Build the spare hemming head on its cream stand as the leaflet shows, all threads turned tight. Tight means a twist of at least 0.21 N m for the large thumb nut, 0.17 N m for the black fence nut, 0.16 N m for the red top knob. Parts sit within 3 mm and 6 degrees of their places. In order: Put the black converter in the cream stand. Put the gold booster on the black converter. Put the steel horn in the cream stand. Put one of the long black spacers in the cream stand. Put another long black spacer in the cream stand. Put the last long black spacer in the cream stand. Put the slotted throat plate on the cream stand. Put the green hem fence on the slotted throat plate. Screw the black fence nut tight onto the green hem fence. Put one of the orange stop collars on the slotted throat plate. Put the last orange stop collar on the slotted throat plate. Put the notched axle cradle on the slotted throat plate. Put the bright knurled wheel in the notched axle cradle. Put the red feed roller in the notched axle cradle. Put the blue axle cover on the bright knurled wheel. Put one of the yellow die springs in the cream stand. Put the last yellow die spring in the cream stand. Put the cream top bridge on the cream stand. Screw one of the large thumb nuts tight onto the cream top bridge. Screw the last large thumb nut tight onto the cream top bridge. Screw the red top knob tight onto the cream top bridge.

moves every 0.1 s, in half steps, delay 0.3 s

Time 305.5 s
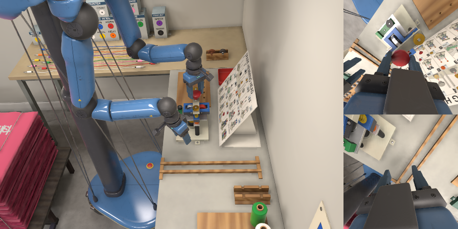C544 R488759480520597516563500422060e396698476 L505741530500600500583500556049e440699572

L500504500
L500510500
hold
L500502500500508500500
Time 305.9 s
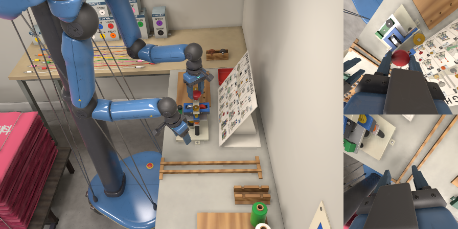C544 R488759480520597516563500422060e396698476 L505741530500600500583500556049e440699572

L500500500500548500500
L500500500500590500500
L500500500500610500500
L500500500500614500500
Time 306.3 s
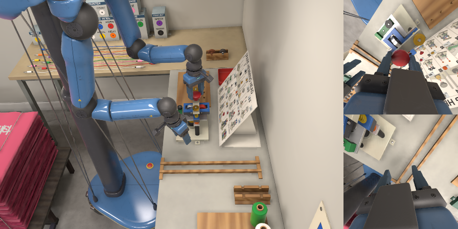C544 R488759480520597516563500422060e396698476 L505742530500600500587500550049e439699573

L500500500500616500500
L500500500500616500500
L500500500500616500500
L500500500500616500500
